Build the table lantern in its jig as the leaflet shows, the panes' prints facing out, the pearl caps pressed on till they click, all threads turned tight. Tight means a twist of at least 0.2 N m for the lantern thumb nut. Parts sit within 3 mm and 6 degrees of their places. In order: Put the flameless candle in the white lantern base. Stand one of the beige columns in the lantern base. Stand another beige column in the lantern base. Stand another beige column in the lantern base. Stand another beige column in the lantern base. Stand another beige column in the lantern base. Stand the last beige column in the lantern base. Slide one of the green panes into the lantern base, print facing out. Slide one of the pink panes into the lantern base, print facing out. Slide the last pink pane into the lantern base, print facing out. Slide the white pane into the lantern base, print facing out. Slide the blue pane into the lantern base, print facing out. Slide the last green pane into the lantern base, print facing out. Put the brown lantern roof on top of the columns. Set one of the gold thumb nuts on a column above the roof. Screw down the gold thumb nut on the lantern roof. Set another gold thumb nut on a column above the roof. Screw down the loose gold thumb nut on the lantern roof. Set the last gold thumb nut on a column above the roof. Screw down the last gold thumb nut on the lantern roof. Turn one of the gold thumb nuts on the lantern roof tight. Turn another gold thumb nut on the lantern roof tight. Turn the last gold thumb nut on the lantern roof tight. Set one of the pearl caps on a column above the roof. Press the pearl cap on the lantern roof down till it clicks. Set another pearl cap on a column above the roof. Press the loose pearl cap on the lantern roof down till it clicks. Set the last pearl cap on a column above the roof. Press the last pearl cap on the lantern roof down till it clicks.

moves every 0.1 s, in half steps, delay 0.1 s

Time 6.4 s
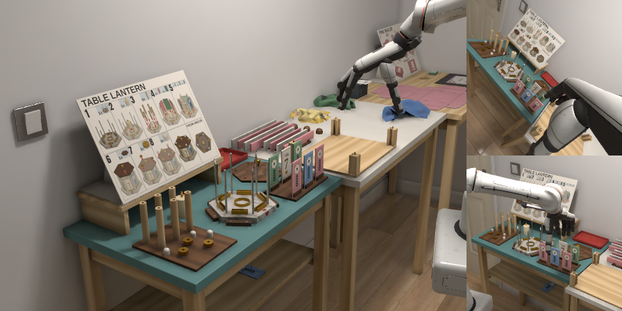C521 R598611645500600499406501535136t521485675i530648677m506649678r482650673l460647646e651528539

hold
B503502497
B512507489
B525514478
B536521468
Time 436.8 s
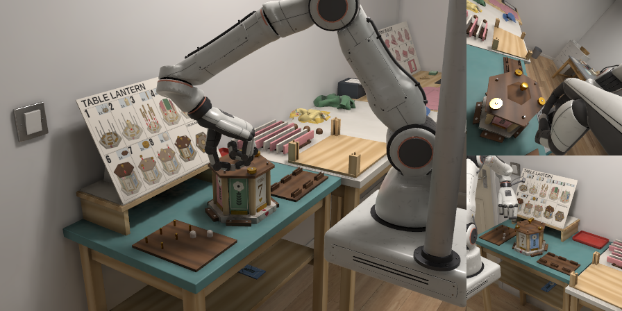C521 R500636591503600500596497527001t524549654i526581657m509562595r486559584l469558576e555528553

R576456567504472496500
R576464567504472496500
R568498561502476496500
R557532550502480496500
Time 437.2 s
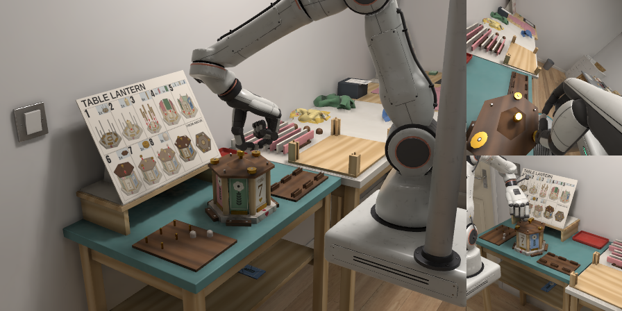C521 R517629606503600501587496548001t524549654i526581657m509562595r486559584l469558576e574519552

R534548530504486496500
R513546511
R504528502502500498500
hold
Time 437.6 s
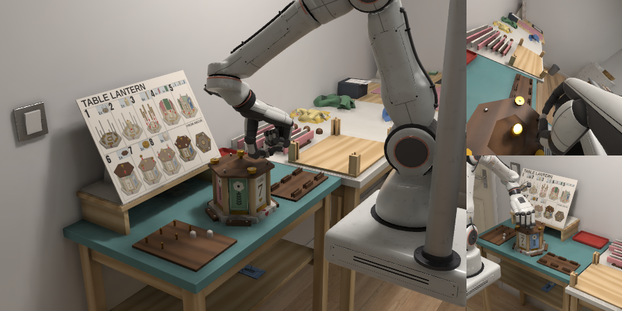C521 R521637610505600503584494554001t524549654i526581657m509562595r486559584l469558576e574519553

hold
hold
R502500500
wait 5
R502502500
R502506498t501503500i500496498
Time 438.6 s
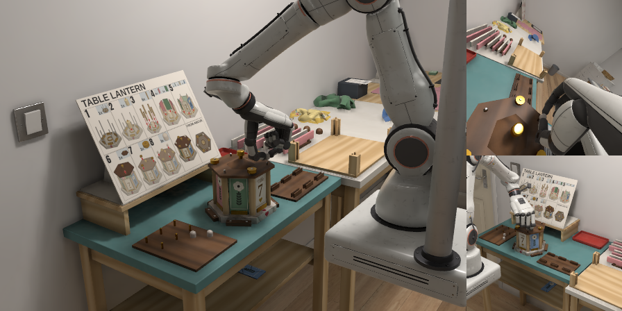C521 R522638611505600503584494553001t524549654i526581657m509562595r486559584l469558576e573520553

R502508498
R502506500
R502504500
R502506500
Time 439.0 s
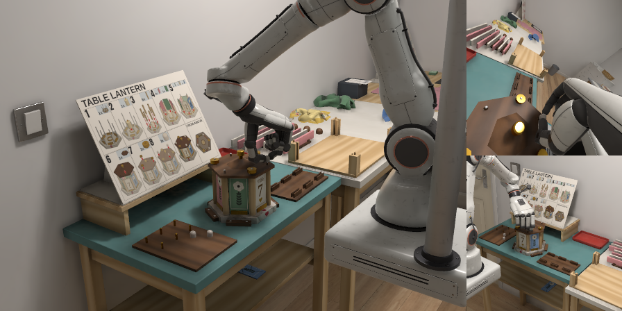C521 R522640610505600503584494553001t525549655i526580657m509562595r486559584l469558576e572520554

R502508500
R502510500
R502498500
hold
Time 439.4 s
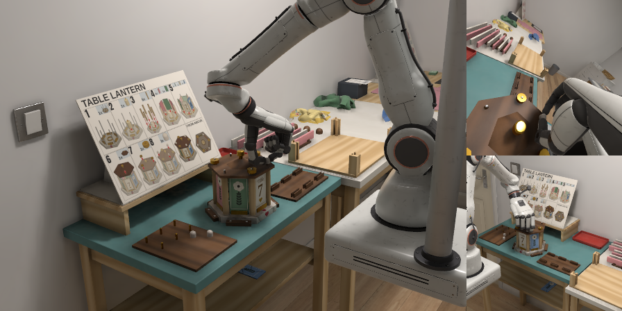C521 R522642610505600503584494553001t525549656i526580657m509562595r486559584l469558576e572520554

hold
hold
hold
hold
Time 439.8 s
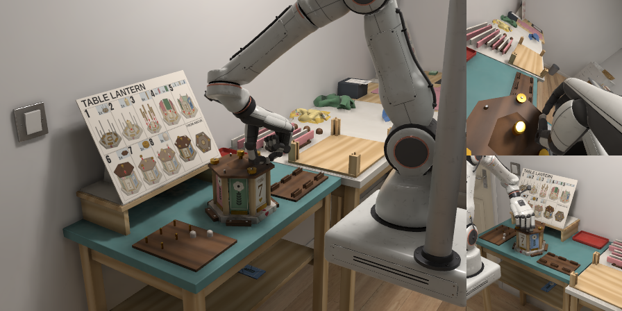C521 R522641610505600503584494553001t525549656i526580657m509562595r486559584l469558576e572520554

Rt501504498i501497498
R500500500500498500500t500502499i500499499
Rt500499500i500500501
R502498500i500501500
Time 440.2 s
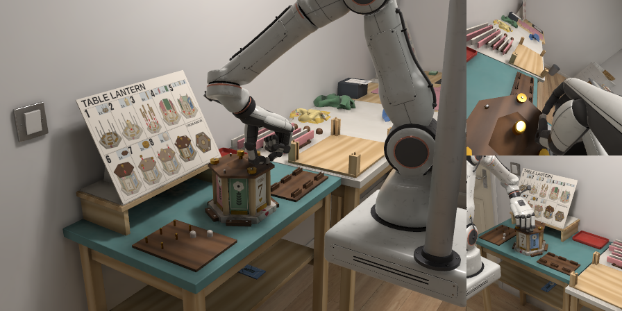C521 R521641610505600503584494554002t525548655i526581657m509562595r486559584l469558576e572520554

R502498500500502500500t500498500i500501500
R500498500t500497500i500502499
R500496502t500496500i499503500
Rt500497500i499505500m500500503r500500503l501498503
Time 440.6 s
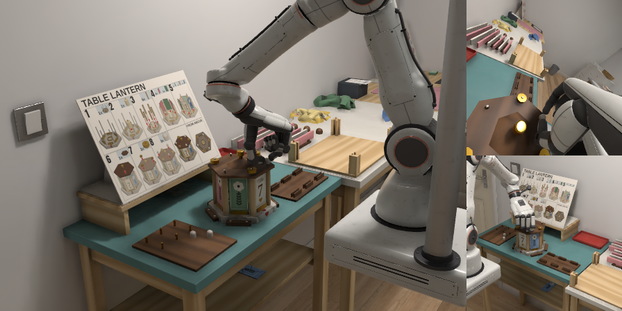C521 R521640610505600503584494553005t525546655i526583657m509562595r486559584l469558576e572520554

Rt500500499m500499507r500499507l501497504
Rm500500507l501498504
Rm499500507r500498504l501498504
Rt500505500i501496499r500499504l500500505
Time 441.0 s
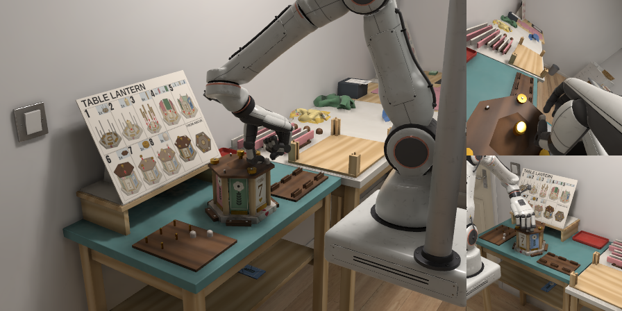C521 R521640611505600503584494553008t525545654i525588657m509562602r486557591l470555581e572520554

Rt500506500i501494499m500500503
hold
Rt500503500i500495500
Rt500502500i500495500l501500500
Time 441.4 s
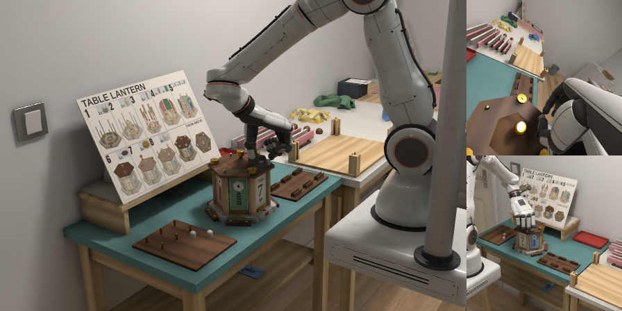C521 R521640611505600503584494553000t525551655i526582656m509561605r486557594l469555585e572520554

Rt500503500
R502500498t500499500i500499500
R502504498t500504497i501495497m500500498r500501498l500500498
R502508500t501509495i502490494m500500495r500500496l501500496
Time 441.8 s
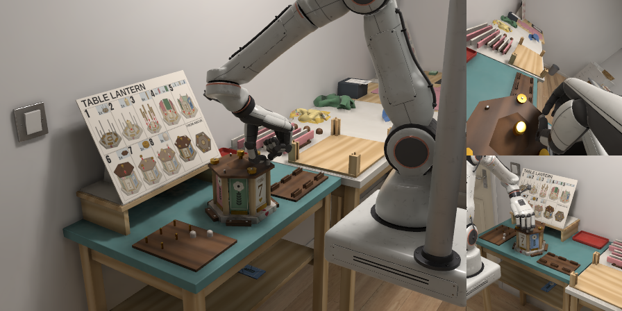C521 R521640611505600503584494553000t525551655i526580657m509561605r486557594l470555585e572520554

R502508500t502513494i503487493r500500496
R500508500m500500495r500500496l501501496
Rm500500495r500500496l501501496
R500508500t501512494r500500496
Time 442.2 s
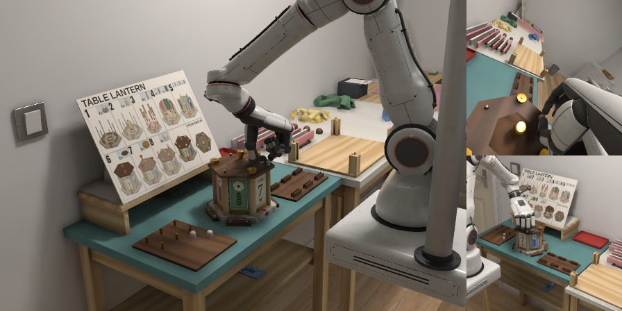C521 R521641610505600503584494553000t525551654i527580657m509562599r486557589l470556580e572520554

Rm500500496r500501496l500501497
R500510500m500500496r500501496l500501497
hold
Rm500501496r499501496l500501497
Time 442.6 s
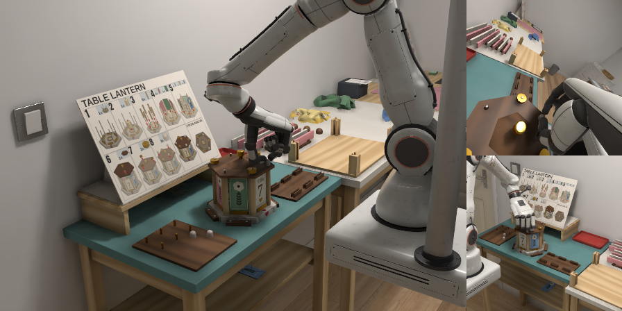C521 R521641611505600503584494553000t525551654i527580656m509562593r486558584l470557575e572520554

hold
hold
Rm500501498r500502499l500501499
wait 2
Rt502512495r499502499
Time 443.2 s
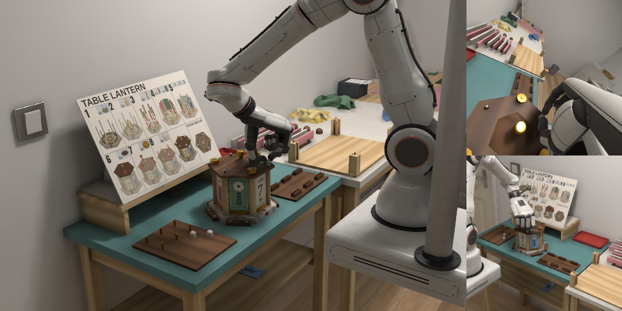C521 R521641611505600503584494553000t525551654i527580656m509564589r486561580l469559572e572520554

hold
hold
hold
R500500500500500500500
hold
hold
hold
R502500500
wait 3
R500506500500498500500t502509496i501491495
R500510500t500503499i500497499
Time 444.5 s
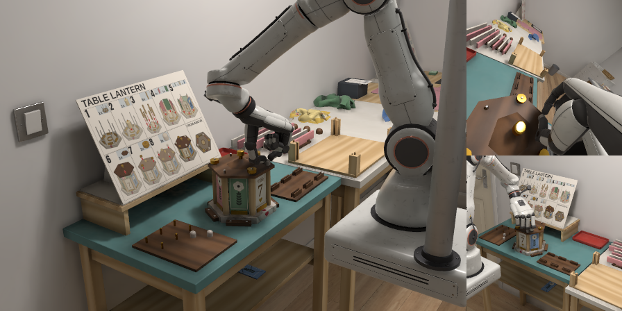C521 R521641611505600503584494553000t525551654i527580657m509564589r485561580l469559572e572520554

R500510500498496500500t500499500i500501500r501500500l499500500
R500510500t500498500
R500510500500498500500t500497500i500502500
R500498500500498500500t500497500i500503500
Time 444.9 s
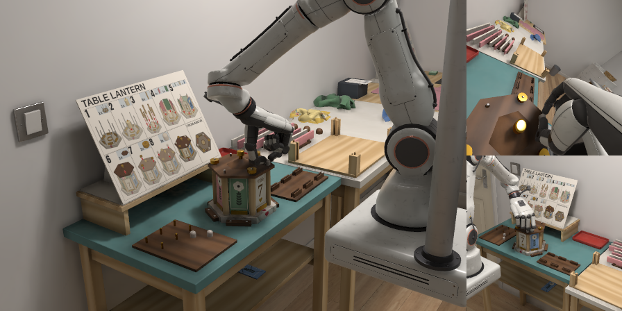C521 R521642611505600503583494555002t525550654i527582656m509564589r486561580l467559572e572520554

R500472500500498500500t500494500i499507500m500499503r499499502l501500502
R496446496500498500500t500492501i498511500m500499508l503496504
R480438477500498500500i498508500m499500510r500497509l501498504
R459448455500496500500m499500509r500498505l501498507
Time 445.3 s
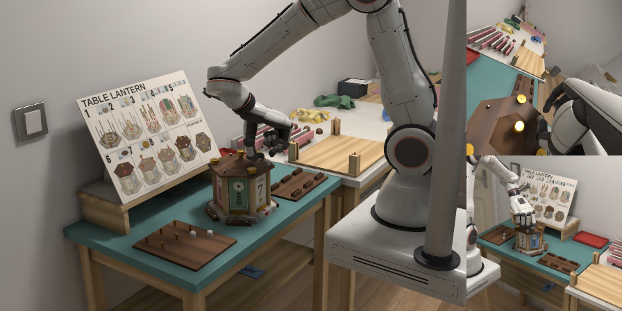C521 R521636610505600503582494556011t525544654i526589656m509562592r486560581l468558574e575519552

R440478438500494500500i499500500m500500508l501499506
R430508431500492500500m500499506r500500503l501500504
R427524427500492500500m500500503l501500502
R427526427498492500500i500499500m500500502r500500503l501500503
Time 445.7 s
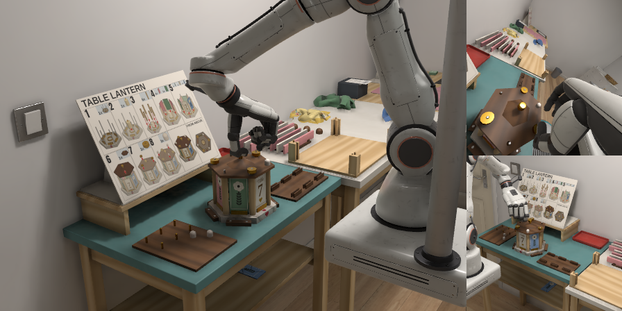C521 R506631596505600504579493561016t525540655i524593657m509562604r486558588l469556582e567521549

R431530429498492502500r500500503
R434538433498492502500r500500503
R442550440498494502500r500500503l500500501
R449560448498494502500r500499502
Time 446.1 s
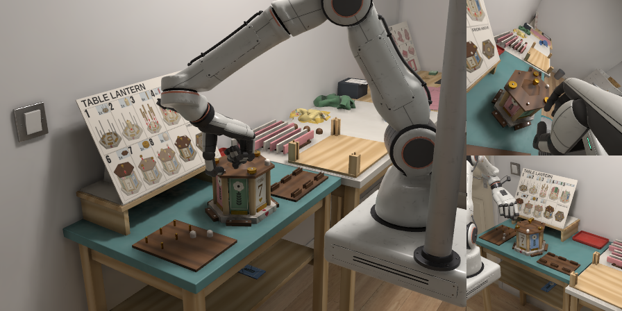C521 R491639581506600505576492565016t525540655i524593657m509562605r486558592l470556584e554528545

R461572459
R470578468498496504500
R481582479
R489582487
